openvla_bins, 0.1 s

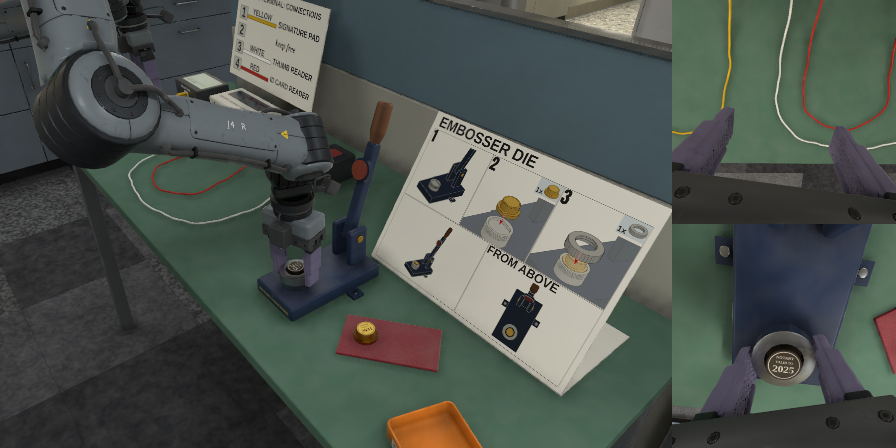R -69 80 949, 0 83 56, 84 30 -44, 56. L -453 -346 1327, 10 84 54, 54 42 -74, 94. Base. Camera 655, 0 -83 -56

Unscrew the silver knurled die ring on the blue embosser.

128 128 128 128 128 128 183 128 128 128 128 128 128 255 128 128 128
